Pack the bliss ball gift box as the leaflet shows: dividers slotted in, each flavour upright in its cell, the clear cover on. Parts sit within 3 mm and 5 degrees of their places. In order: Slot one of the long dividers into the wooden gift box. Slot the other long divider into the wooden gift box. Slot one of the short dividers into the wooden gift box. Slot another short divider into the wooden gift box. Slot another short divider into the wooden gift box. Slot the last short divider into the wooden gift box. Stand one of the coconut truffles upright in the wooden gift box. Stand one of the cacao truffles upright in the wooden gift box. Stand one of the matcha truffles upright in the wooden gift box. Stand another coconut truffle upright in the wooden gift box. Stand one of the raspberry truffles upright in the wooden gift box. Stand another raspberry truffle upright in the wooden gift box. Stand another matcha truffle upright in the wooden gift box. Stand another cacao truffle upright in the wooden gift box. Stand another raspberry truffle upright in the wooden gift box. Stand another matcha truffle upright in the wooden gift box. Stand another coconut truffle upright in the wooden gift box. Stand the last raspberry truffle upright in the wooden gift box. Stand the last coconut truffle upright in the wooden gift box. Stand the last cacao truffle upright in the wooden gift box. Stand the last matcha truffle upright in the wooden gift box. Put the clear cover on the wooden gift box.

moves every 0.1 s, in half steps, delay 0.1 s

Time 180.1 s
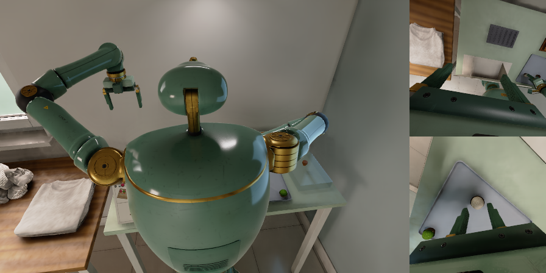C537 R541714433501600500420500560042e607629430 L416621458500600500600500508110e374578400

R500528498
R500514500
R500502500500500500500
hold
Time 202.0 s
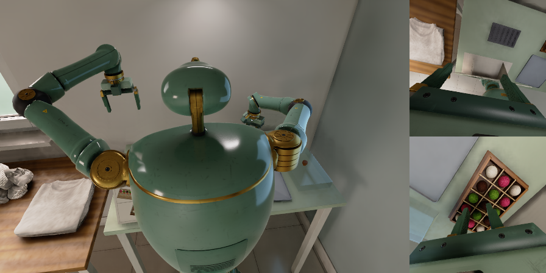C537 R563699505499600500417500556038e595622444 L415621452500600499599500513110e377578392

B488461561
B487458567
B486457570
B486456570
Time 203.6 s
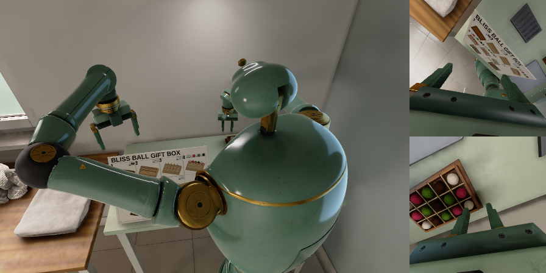C537 R531699518500600500400500509038e589621480 L427621401500600500580500560110e422578330

hold
hold
hold
hold
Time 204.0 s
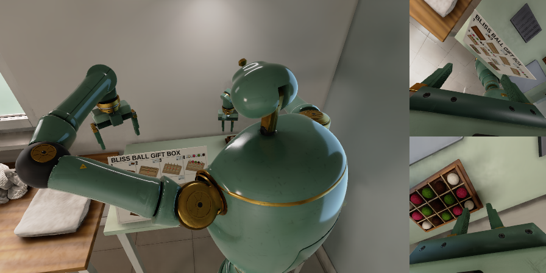C537 R531699518500600500400500509038e589621480 L427621401500600500580500559110e422578330

R509500501500508500503
R517502503500518500500
R526502504500526500500
R530502504500532500500
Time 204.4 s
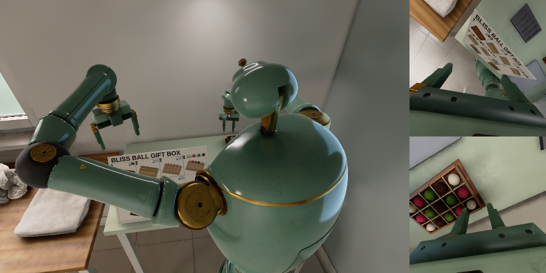C537 R534699519500600500402500518041e590622480 L427621401500600500580500559110e422578330

R534504506500536500500
R534504506500536500500
R534504506500536500500
R534504506500536500500
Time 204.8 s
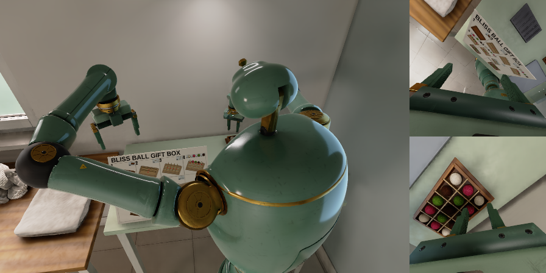C537 R541700520499600500410499544041e596622480 L427621401500600500580500559110e422578330

R535502504500536500500
R535502504500536500500
R534504506500536500500
R534504506500536500500
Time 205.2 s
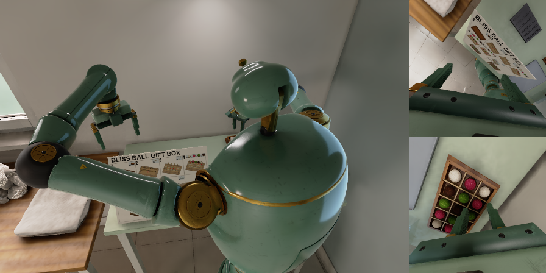C537 R548701522499600500426499567041e602623479 L427621401500600500580500559110e422578330

R534504506500536500500
R535504504500536500500
R535504504500536500500
R534502506500536500500
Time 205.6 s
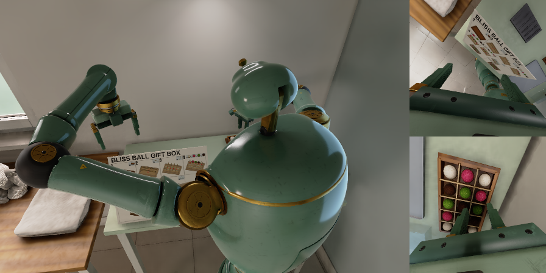C537 R556702523499600500447499585041e607623478 L427621401500600500580500559110e422578330

R534502506500536500500
R534504506500536500500
R534504506500536500500
R534504506500536500500
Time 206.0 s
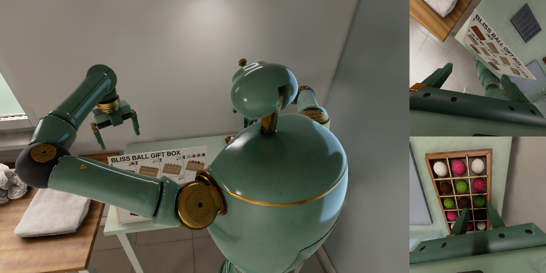C537 R563703524499600501473499596041e611624476 L427621401500600500580500559110e422578330

R534504506500536500500
R534502506500536500500
R533502503500536500500
R530504504500536500500
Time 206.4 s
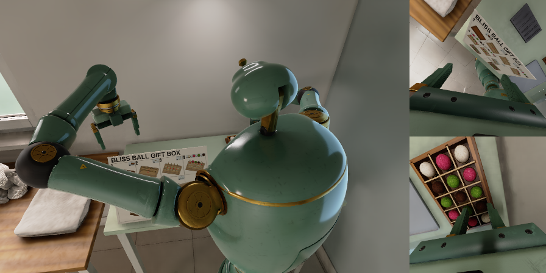C537 R571704526500600501501499600041e616624475 L427621401500600500580500559110e422578330

R527504505500536500500
R523502504500536500500
R520502502500536500500
R520504502498536499500
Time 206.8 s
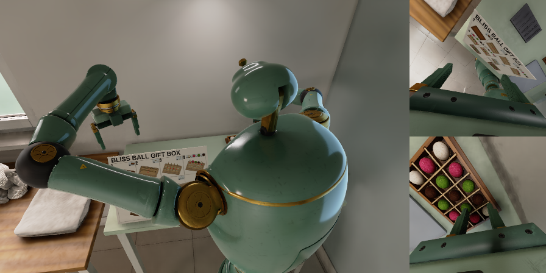C537 R576704527500600501529499596041e619625474 L427621401500600500580500559110e422578330

R518504501498536499500
R518504501500534500500
R526506504500530500500
R536512505500524500500
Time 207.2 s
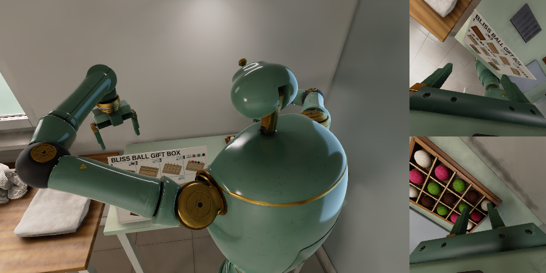C537 R580706528500600500553500585041e620625473 L427621401500600500580500559110e422578330

R538522506501514498500
R532528505
R517520503
hold
